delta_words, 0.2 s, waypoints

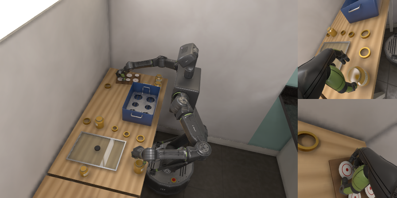R -150 1325 1687, 0 100 0, -73 0 68, 29, tips 16 16 108, 16 78 109, 6 44 74, -10 40 66, -21 39 60. L 55 1223 777, 1 100 0, 54 -1 -84, 64, tips 15 -7 124, 24 -87 125, 6 -87 126, -10 -40 66, -22 -39 60. Base. Camera 1348, 6 68 73, 100 -9 0

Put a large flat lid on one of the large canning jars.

R right 1 down 1 tipaway 1 close 2t499500500i499500500m500500500r500500500l500500500 L right 0 close 1t500500500i500500500m500500500r500500500l500500500
